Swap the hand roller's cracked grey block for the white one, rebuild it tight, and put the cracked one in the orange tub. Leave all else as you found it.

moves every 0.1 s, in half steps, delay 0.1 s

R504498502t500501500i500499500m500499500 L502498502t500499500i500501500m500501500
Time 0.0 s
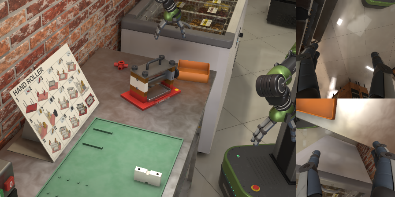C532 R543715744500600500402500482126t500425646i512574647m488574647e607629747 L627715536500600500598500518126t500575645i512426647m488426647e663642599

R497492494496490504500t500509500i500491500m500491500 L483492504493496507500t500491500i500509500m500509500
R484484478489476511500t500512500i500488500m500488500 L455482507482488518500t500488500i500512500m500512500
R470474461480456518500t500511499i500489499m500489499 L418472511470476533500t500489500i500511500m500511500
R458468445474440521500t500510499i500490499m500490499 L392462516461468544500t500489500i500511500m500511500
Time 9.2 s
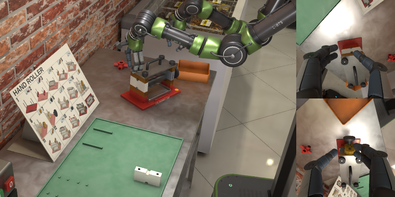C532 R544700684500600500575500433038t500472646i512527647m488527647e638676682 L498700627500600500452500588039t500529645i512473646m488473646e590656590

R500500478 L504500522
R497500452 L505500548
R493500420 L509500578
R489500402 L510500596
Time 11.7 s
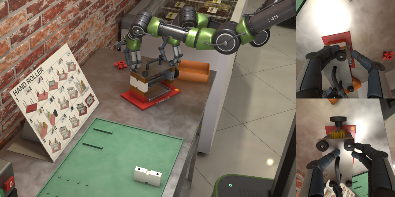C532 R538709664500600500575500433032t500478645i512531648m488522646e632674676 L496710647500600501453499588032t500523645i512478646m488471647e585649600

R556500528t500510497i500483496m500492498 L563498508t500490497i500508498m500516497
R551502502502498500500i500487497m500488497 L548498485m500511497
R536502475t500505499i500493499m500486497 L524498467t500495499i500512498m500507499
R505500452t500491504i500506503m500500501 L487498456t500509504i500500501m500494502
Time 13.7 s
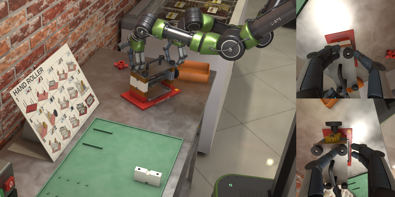C532 R542709662500600500575501434031t500473646i512521646m488521647e636676676 L499710644500600501453499588030t500526646i512479647m488479646e590654598

R471496530 L487496539
R502496553t500501500 L522494549t500499500
R530498561i500499500 L550496548t500501500
R550500552t500499500 L565496532
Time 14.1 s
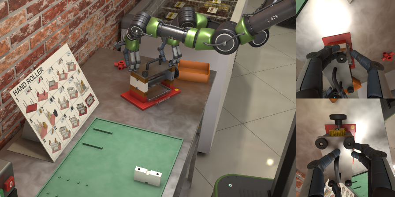C532 R537709663500600500575500434030t500478645i512529648m488521647e631674675 L496710647500600501453499588029t500522645i512478646m488472648e585649600

R559500532i500489498 L565498510m500509498
R551502501i500491498 L548500485m500507499
R533502471i500497500m500493499 L521500461i500506499m500502500
R504500448i500501500m500496499 L486500450
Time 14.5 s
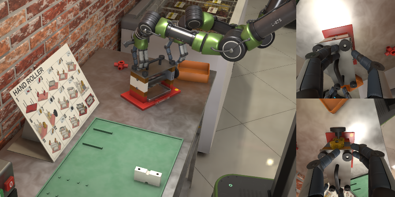C532 R545709668499600500575500434027t500477646i512520646m488523647e639677678 L504709649499600501453499588028t500523645i512477647m488480646e592656600

R476498441m500499500 L460500453i500501500m500499500
R454498454 L444498472
R445498470t500505499m500501500 L439500491t500496499
R453500501t500508499 L458500516t500494499
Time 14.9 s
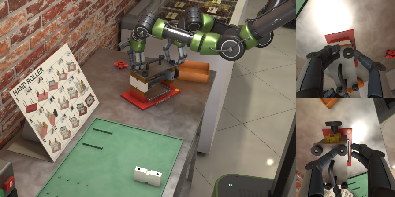C532 R542709662500600500575501434031t500473646i512521646m488521647e636676676 L499710644500600501453499588030t500526646i512479646m488479646e590655598

R471498530t500504499 L485496540
R502496553t500501500 L522494551t500499500
R530496560t500499500i500499500 L548496548
R545498546 L559496530t500501500
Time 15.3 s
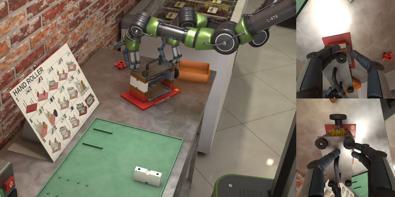C532 R537709663500600500575500434030t500478645i512529648m488522647e631674675 L496710647500600501453499588029t500522645i512479646m488472648e585649600

R550500525i500489499 L554498506m500509498
R539500511i500491498m500496499 L540500496m500508498
Ri500497500m500494499 Li500506499m500502500
Ri500501500m500494499
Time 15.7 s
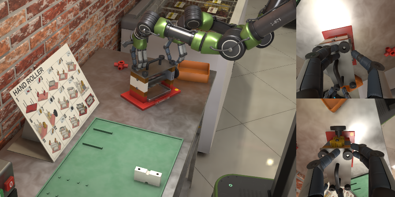C532 R544709668499600500575501434027t500477645i512520646m488524647e638676678 L503709649499600501453499588028t500523645i512476647m488480646e591655600

Rm500497499 Li500505499m500499501
Rm500499500
hold
hold
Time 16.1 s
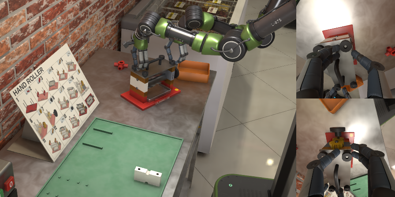C532 R545709668500600500575500434027t500477645i512521647m488521647e639677678 L504710649500600501453499588027t500523645i512479647m488479647e592656599

R502500500
R502500498
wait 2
Rm500500499 Li500501499
hold
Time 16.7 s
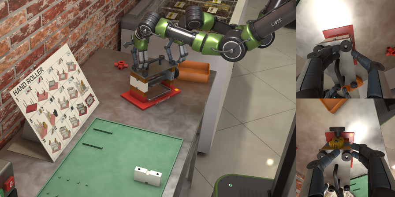C532 R545709668500600500575500434027t500477645i512521647m488521647e639677678 L504710649500600501453499588027t500523645i512479647m488479647e592656599

hold
R510500486 L505496483
R515500471 L504496469i500501500
R502500455m500500501 L486496458
R482498448 L466498460i500499501
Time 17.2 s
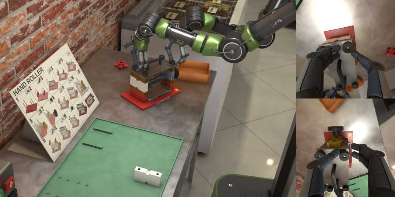C532 R546709666500600500575500434028t500477646i512521647m488521646e639677678 L504709646500600501453499588027t500523645i512480646m488479647e593657598

R457498455 L446498474
R445500470t500507499 L439500491t500494499
R453500499t500509498 L458500516t500493499
R471498530 L485496538t500497500
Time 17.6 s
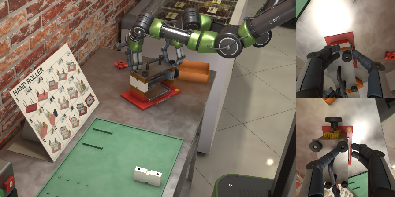C532 R541709661500600500575500434030t500474646i512521647m488522647e634675675 L498709644500600501453499588029t500525646i512479647m488479647e588652598

R502496553t500501500 L522496551
R530496561t500499501 L550496548t500501500
R550498552 L565496532
R559500532t500499500i500490498 L567498510m500509498
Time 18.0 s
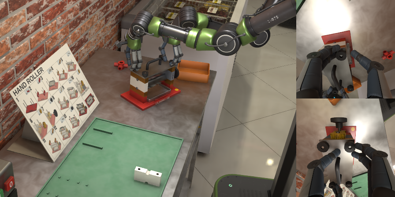C532 R539709665500600500575500434030t500478646i512529648m488522647e633675676 L498709648500600501453499588030t500522646i512478647m488472648e586650600

R551502501i500491498 L548500485m500507498
R533502471i500497500m500493498 L521500461i500506498m500502499
R504500448i500501500m500496499 L484500450
R476498441m500499499 L458498451i500501499m500499500
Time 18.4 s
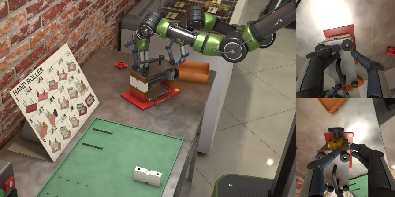C532 R546709667499600500575500434026t500478645i512520646m488521647e640677678 L504709647499600501453499588026t500522645i512478647m488480646e593657599

R454498454 L444498472
R443498470m500501500 L439500491i500499500
R453500499t500507498 L460500516t500495499i500499501
R471498530t500504499 L487496539
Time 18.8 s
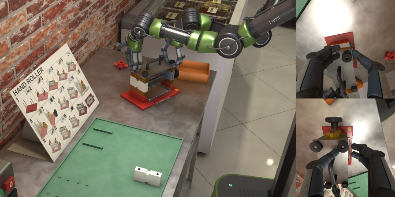C532 R540710660500600500575500434028t500476646i512522646m488521646e634675675 L496710644500600501453499588028t500524646i512479646m488479646e587652598

R504496552t500501500 L522494551t500499500
R530496560 L550496549
R550498552i500494499 L565496532
R557500532i500489498 L565498510m500509499
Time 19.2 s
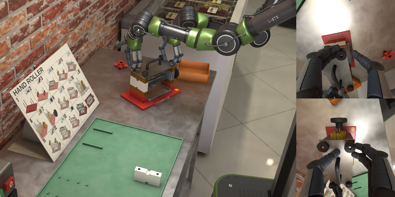C532 R539709665500600500575500434031t500478645i512529648m488522647e633675676 L498709648500600501453499588031t500522645i512477647m488472648e586650600

R551502501i500491498 L548500483i500504499m500507499
R533502471i500498500m500493499 L521500461i500507498m500502500
R504500448 L486500450i500504499
R476498441i500502501m500499500 L458500453i500501500m500499500
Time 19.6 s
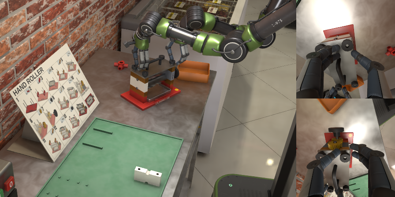C532 R546709667499600500575500434026t500478645i512520646m488522647e640677678 L504709647499600501453499588026t500522646i512479646m488480647e593657599

R454498454 L444500472
R445498470 L437500490
R453500499t500507499 L458500516t500495499
R471498530t500504499 L485496538
